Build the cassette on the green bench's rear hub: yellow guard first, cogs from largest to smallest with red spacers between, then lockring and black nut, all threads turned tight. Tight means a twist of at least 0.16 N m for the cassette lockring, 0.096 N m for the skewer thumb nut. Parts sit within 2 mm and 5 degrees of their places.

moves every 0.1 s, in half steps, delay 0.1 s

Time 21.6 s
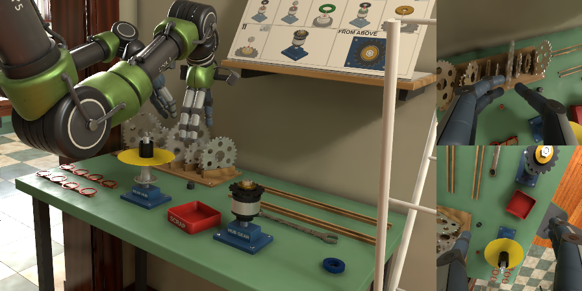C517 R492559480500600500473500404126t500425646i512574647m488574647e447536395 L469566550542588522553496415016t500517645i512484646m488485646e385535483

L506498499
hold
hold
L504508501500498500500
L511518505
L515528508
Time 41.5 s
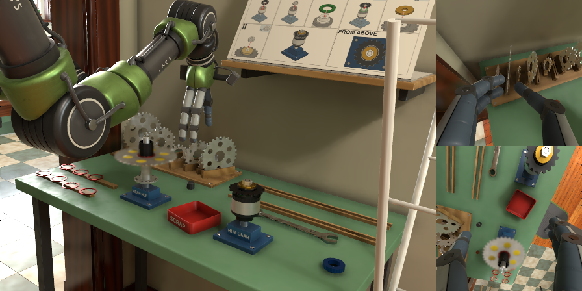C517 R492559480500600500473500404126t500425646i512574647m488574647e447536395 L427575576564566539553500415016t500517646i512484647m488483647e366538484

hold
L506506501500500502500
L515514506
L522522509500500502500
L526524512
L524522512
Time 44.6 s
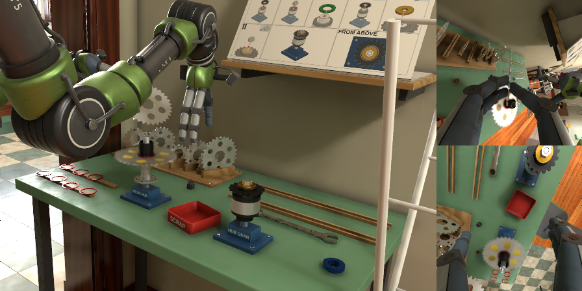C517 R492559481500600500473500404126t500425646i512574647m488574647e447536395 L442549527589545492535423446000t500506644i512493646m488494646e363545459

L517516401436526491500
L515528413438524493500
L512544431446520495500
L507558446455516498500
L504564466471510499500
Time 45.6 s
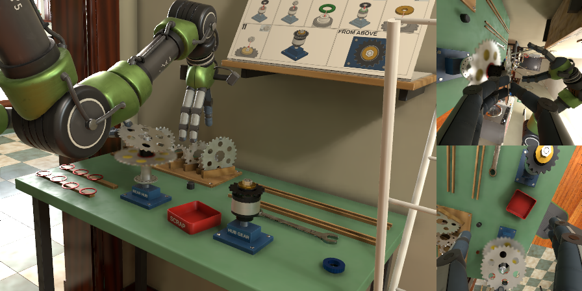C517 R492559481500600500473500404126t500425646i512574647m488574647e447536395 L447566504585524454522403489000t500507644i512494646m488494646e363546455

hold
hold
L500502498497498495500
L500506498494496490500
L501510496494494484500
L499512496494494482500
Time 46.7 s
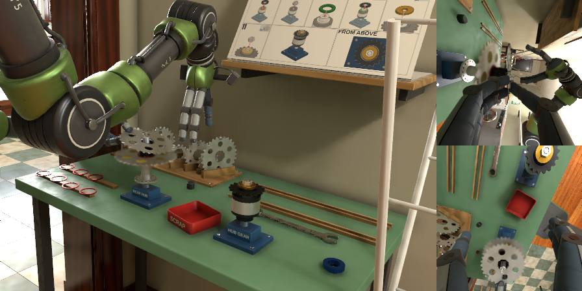C517 R492559481500600500473500404126t500425646i512574647m488574647e447536395 L447570504589514457512401493000t500507644i512494646m488494646e364546456

L495500497499500498500
L497502497499500496500
L499504498
L500506500497500495500
L500506498497500495500
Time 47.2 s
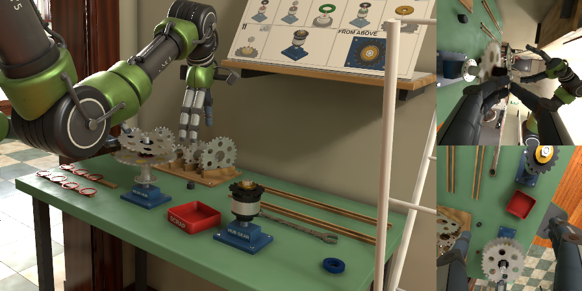C517 R492559481500600500473500404126t500425646i512574647m488574647e447536395 L446571505589512456511401494000t500507644i512494646m488494646e364546457

L499506498497500495500
L499506496499500496500
hold
hold
hold
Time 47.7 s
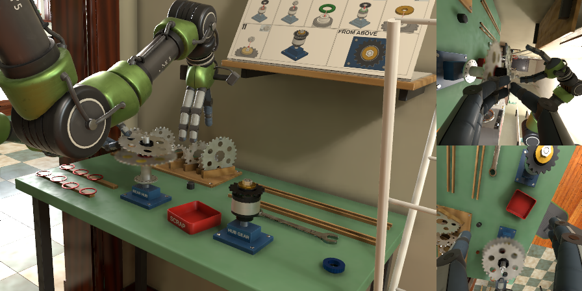C517 R492559481500600500473500404126t500425646i512574647m488574647e447536395 L446572505590509456508400496000t500507644i512494646m488494646e365545459

L500504498
L499510498499500498500
L499518498
L499520498
L499520498
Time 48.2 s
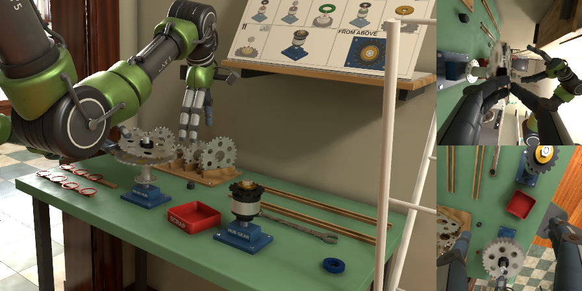C517 R492559480500600500473500404126t500425646i512574647m488574647e447536395 L446574505590508456507400496000t500507645i512494646m488494646e365545460

L499516498t500485493i500513494m500513494
L501508496t500495498i500505498m500504498
L499500498t500501500i500499500m500499500
L494498501t500501499i500497500m500497500
L485498505t500502499i500495500m500495500
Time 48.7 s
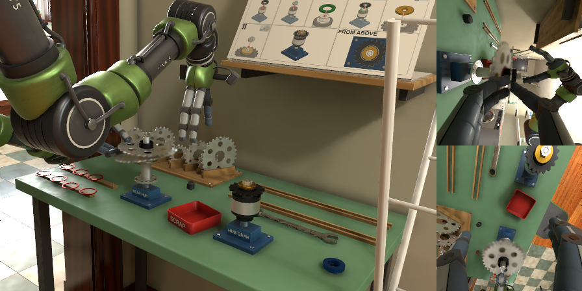C517 R492559480500600500473500404126t500425646i512574647m488574647e447536395 L446576505590507456506400496000t500508645i512494646m488495646e366545462

L475496510t500503499i500494500m500494500
L466492512t500503500i500494500m500493500
L471492509502500507500t500512501i500487501m500484501
L477494501504500517500t500519501i500480500m500479500
L479494493511500533500t500520501i500480501m500479500
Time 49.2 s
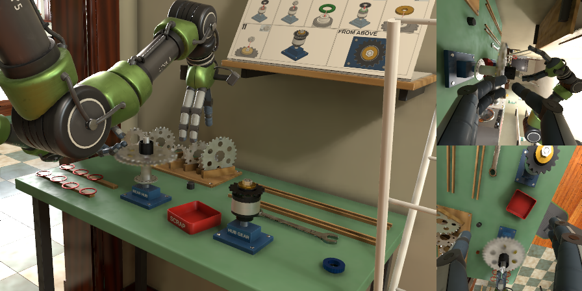C517 R492559481500600500473500404126t500425646i512574647m488574647e447536395 L442576507590508456507400496008t500513645i512488646m488487646e365545462

L477494486513500548500t500513500i500487500m500488500
L473494485515500559500
L471496485513496565500
L472502487511492566500
L475508486506488567500
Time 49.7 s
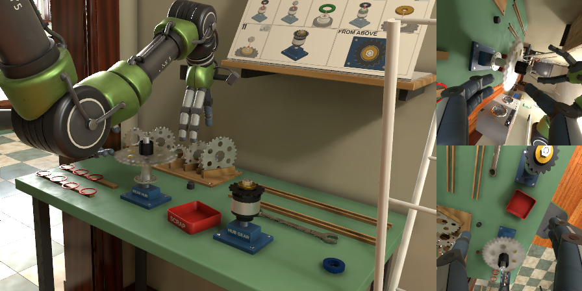C517 R492559480500600500473500404126t500425646i512574647m488574647e447536395 L436576505580542458541410488050t500534646i512467647m488467646e360546450

L479512487503484566500
L480516487501478564500
L482522490499474564500
L482526490500470562500
L486530490500466560500
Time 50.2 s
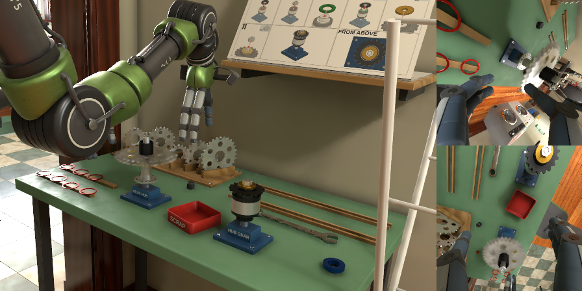C517 R492559481500600500473500404126t500425646i512574647m488574647e447536395 L431579503557575467578437493051t500534645i512467647m488467646e357546440

L486534490501462558500
L488536491503460554500
L486540490506456551500
L484542490511452548500
L482544488516452543500
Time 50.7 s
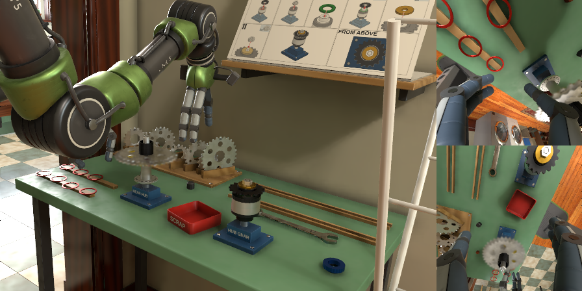C517 R492559480500600500473500404126t500425646i512574647m488574647e447536395 L427588502524595479596480520051t500534645i512466647m488467647e353545435

L484542488522456536500
L486540490524462528500
L487530493520470519500
L491520496515480514500
L495510497
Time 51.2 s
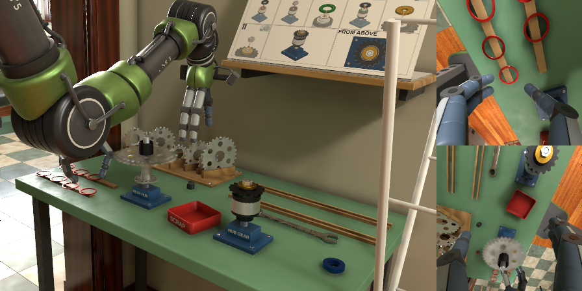C517 R492559480500600500473500404126t500425646i512574647m488574647e447536395 L423597500503600496587499549051t500534645i512466647m488467647e345544433

hold
hold
hold
L499510498
L498522500
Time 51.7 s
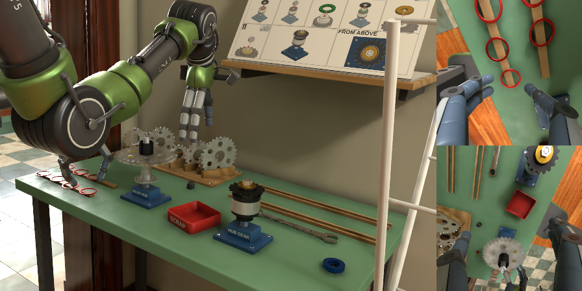C517 R492559480500600500473500404126t500425646i512574647m488574647e447536395 L423599500499600500585501552051t500534645i512466647m488467647e344544433

L500532500500498498500
L500534500
L500530498
L499524498
hold
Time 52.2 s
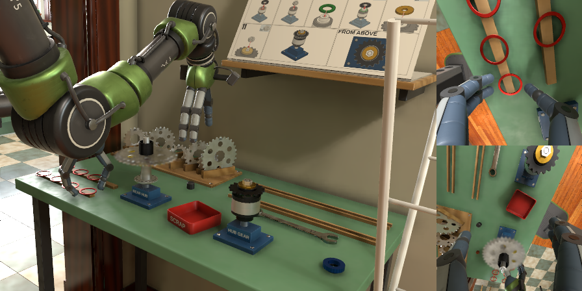C517 R492559480500600500473500404126t500425646i512574647m488574647e447536395 L423605500500600500585500553051t500534645i512466647m488467647e344544433

L499506498
hold
Lt500495500i500505500m500505500
hold
Lt500495500
Lt500495500i500505500m500505500
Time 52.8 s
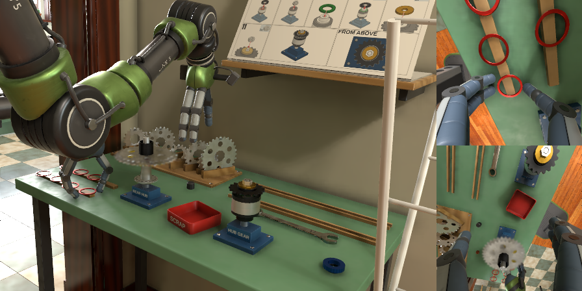C517 R492559480500600500473500404126t500425646i512574647m488574647e447536395 L423607500500600500585500553045t500531646i512469647m488470647e344544433

Lt500495500i500505500m500505500
Lt500495500i500505500m500505500
Lt500499500i500505500m500505500
Lt500497499i500501499m500502499
Lt500494498i500503499m500504499
Lt500492498i500504499
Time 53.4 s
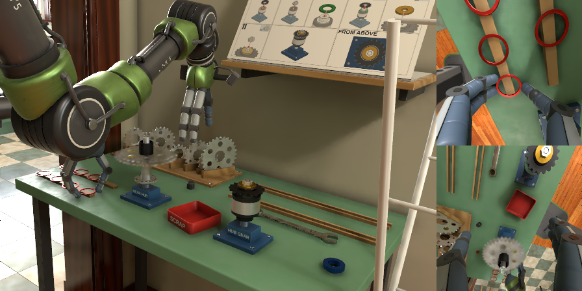C517 R492559480500600500473500404126t500425646i512574647m488574647e447536395 L423606500500600500585500553038t500528646i512473647m488474647e344544433

L500494500m500504499
L500480500
L502460500500502500500i500505499m500505499
L508442502500504498500
L519422505503506497500
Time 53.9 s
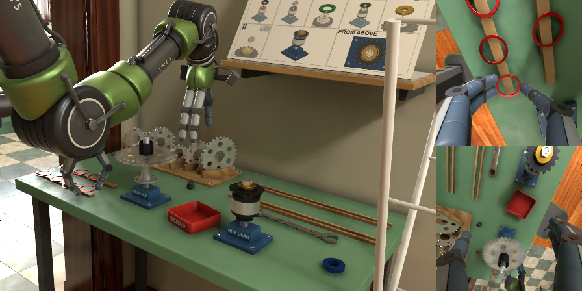C517 R492559480500600500473500404126t500425646i512574647m488574647e447536395 L423605500500600500585500553036t500526645i512473646m488474646e344544433

L533400510506510493500
L542386514506514491500
L548378516506518491500
L556378514506522491500
L564380507508524494500
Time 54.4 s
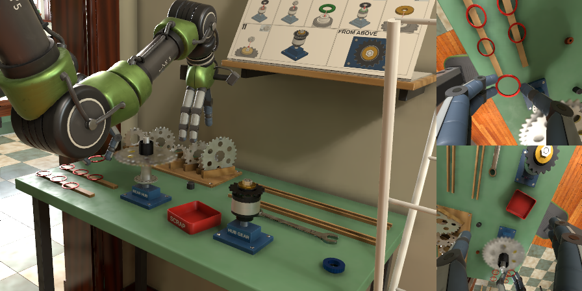C517 R492559480500600500473500404126t500425646i512574647m488574647e447536395 L430583503505600503589494546036t500526645i512473646m488474646e348545437

L580396494505530497500
L597420480501538504500
L604448467496540509500
L602476461493540513500
L580504466493532513500
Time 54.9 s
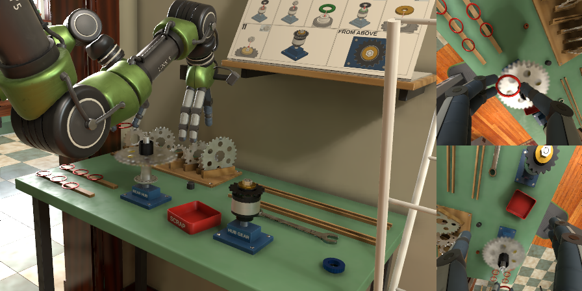C517 R492559480500600500473500404126t500425646i512574647m488574647e447536395 L448563502506600504597493523036t500526645i512473646m488474646e364546450

L551530475494520509500
L524542485497510505500
L506540491
L499528496
hold
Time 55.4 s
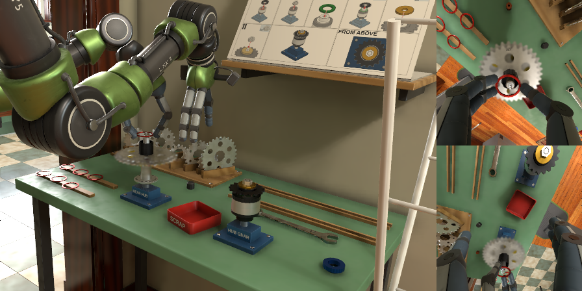C517 R492559480500600500473500404126t500425646i512574647m488574647e447536395 L460568497499600500600501509036t500526645i512473646m488474646e373545455

hold
hold
hold
hold
L502500499
L507504498500500498500
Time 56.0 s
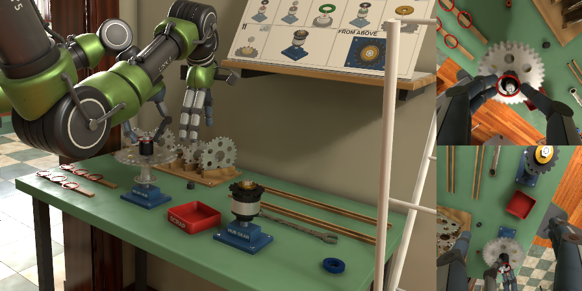C517 R492559480500600500473500404126t500425646i512574647m488574647e447536395 L459570497500600500600500508036t500526645i512473646m488474646e372545455

L507506498
L503508497
L500508498
L499508498
hold
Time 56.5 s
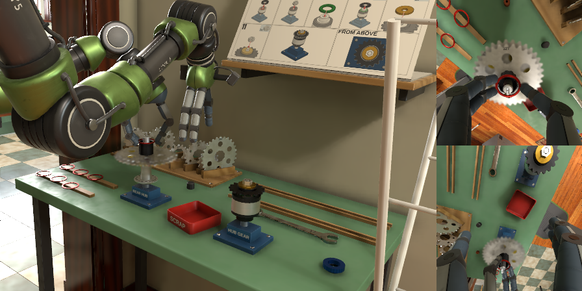C517 R492559480500600500473500404126t500425646i512574647m488574647e447536395 L461571497500600500600500509036t500526645i512473646m488474646e372545454

hold
hold
hold
L499508498
L499516498
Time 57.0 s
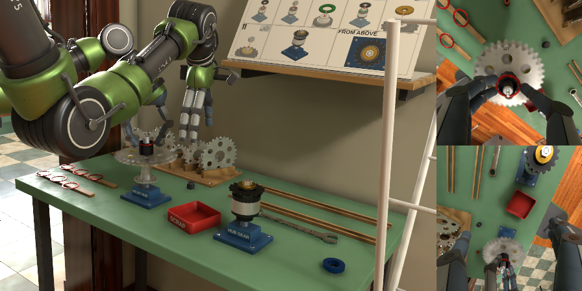C517 R492559480500600500473500404126t500425646i512574647m488574647e447536395 L460572497501600500600499509036t500526645i512473646m488474646e372545454

L499522498
L499520498t500496499i500504499m500504499
L500514498t500499500i500501500m500501500
Lt500501500i500499500m500499500
Lt500502500i500498500m500498500
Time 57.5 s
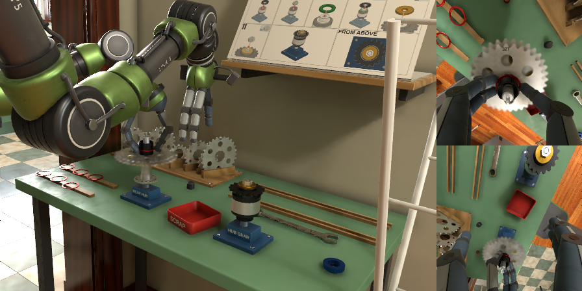C517 R492559480500600500473500404126t500425646i512574647m488574647e447536395 L460576497501600500600499508037t500527645i512473646m488473646e371545454

Lt500503500i500497500m500497500
L499498498t500504500i500496500m500496500
hold
Lt500503500i500498500
hold
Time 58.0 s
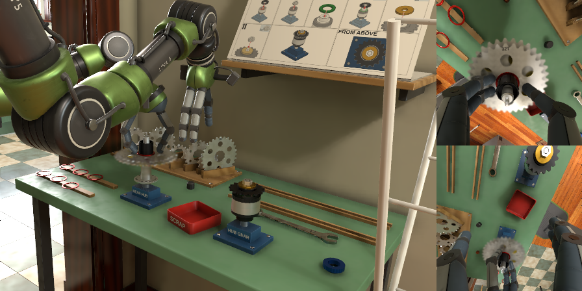C517 R492559480500600500473500404126t500425646i512574647m488574647e447536395 L461576497501600500600499508045t500531645i512468647m488469647e371545454

Lt500502500m500499500
L499496498
L499486498
L500470500
L502440500502502500500
L507418506504508499500t500496500i500504500m500504500
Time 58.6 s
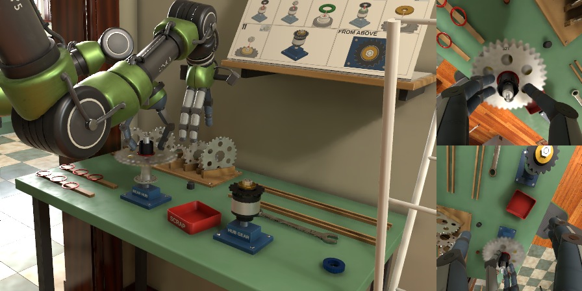C517 R492559480500600500473500404126t500425646i512574647m488574647e447536395 L461574497500600500600500508049t500533645i512468647m488468647e371545454

L524416520514524495500t500488500i500512500m500512500
L539432536523540491500i500512500m500512500
L553456552527554490500t500488500i500512500m500512500
L560478560529560491500t500498499i500502499m500502499
L564500567529562491500t500494499i500505499m500505499
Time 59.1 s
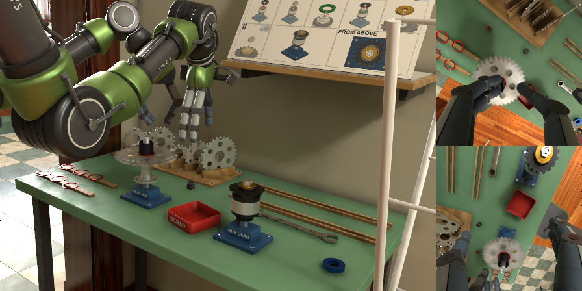C517 R492559480500600500473500404126t500425646i512574647m488574647e447536395 L468559504506599512599496483022t500520645i512481647m488481647e379543459

L566516569529562491500t500499500i500501500m500501500
L567532574527562492500t500496500i500503500m500503500
L567542574527564492500t500499501m500502501
L566548576523562489500t500499500m500501500
L564548575520560486500m500501500
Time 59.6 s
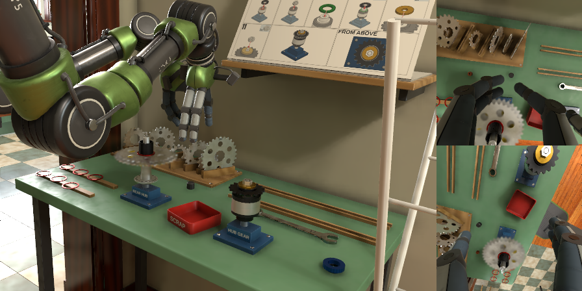C517 R492559480500600500473500404126t500425646i512574647m488574647e447536395 L483565521521594526580499440017t500517645i512483646m488483647e389539468

L558542567516552485500
L548534557513542487500
L533524541509530490500
L521514526506520493500
L509506513
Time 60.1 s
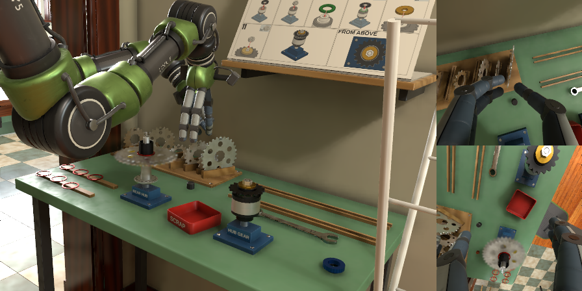C517 R492559481500600500473500404126t500425646i512574647m488574647e447536395 L494573534538589525556500417016t500517645i512484646m488484646e397533478

hold
L500498498500502498500
hold
hold
hold
L506508501
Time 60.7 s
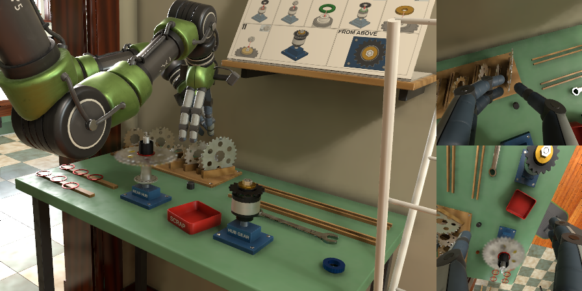C517 R492559480500600500473500404126t500425646i512574647m488574647e447536395 L495574535540588524553500415016t500517645i512484646m488484646e398532480

L511518505502498500500
L517528508
L517532508
L515530508500500500500
L511522505t500497500i500503500m500504500
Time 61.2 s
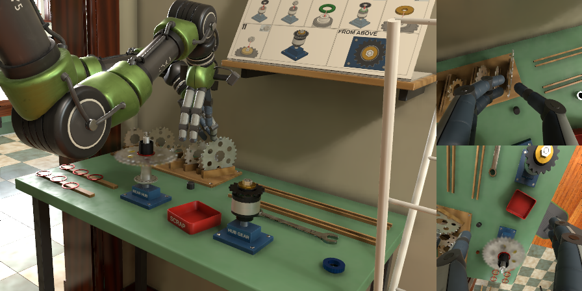C517 R492559480500600500473500404126t500425646i512574647m488574647e447536395 L498578537539588525553500415016t500517645i512484646m488484646e400530481

L504514501
Lt500497500i500504500m500505500
Lt500497500i500504500m500505500
Lt500497500m500505500
Lt500497501i500504501m500505500
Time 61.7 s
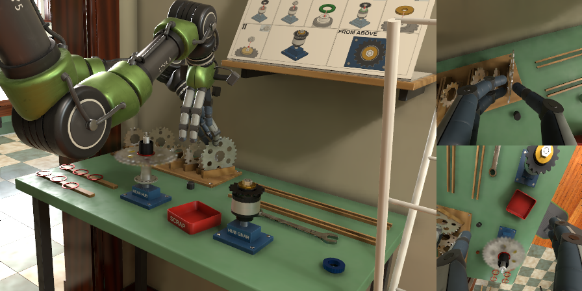C517 R492559480500600500473500404126t500425646i512574647m488574647e447536395 L499582537540588525553500415008t500513645i512488646m488489647e401529482

Lt500496501i500504501m500505500
Lt500496500i500504500m500504500
L500496498t500497500i500505500m500501500
L500486498t500493496i500506497m500507497
L499472498t500485492i500511494m500513493
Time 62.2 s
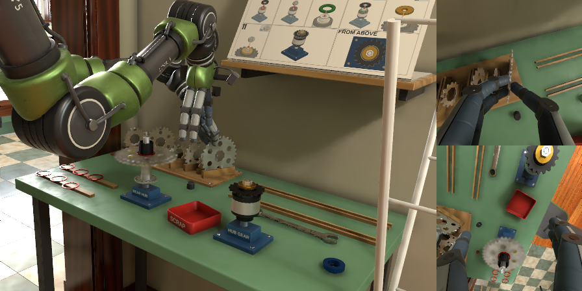C517 R492559480500600500473500404126t500425646i512574647m488574647e447536395 L499581537540588525553500415000t500510646i512493647m488493647e401529482

L493452494499498496500t500479487i500515491m500518490
L480438487494496490500t500480489m500517491
L456440469483492477500
L432450451472488464500i500515493
L414460440463486456500
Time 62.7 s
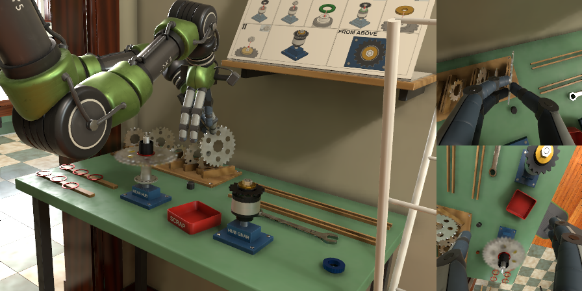C517 R492559481500600500473500404126t500425646i512574647m488574647e447536395 L497572536544587523555494417000t500507644i512494646m488495646e397532480

L406464436458484453500
L405466434453482454500
L405468434451482455500
L407470432449482457500
L409470435448484461500
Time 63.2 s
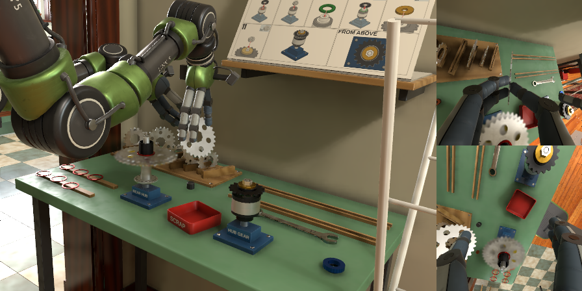C517 R491559480500600500473500404126t500425646i512574647m488574647e447536395 L480565523566574507556456430000t500507644i512494646m488495646e375543465

L411472435445484462500
L412472438445484462500
L414478438445484464500
L418484439444484466500
L427500445447484471500
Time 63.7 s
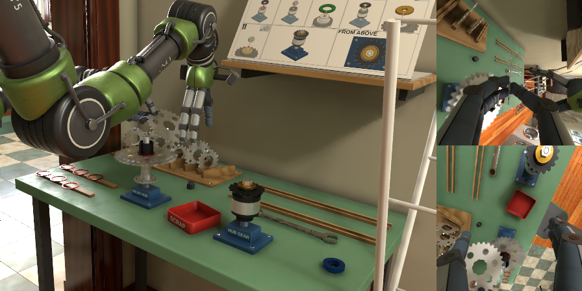C517 R492559480500600500473500404126t500425646i512574647m488574647e447536395 L459558508587549490543417465000t500507644i512494646m488495646e358546445

L437518452455486475500
L458540467469490482500
L478552482
L492548492
L497534497
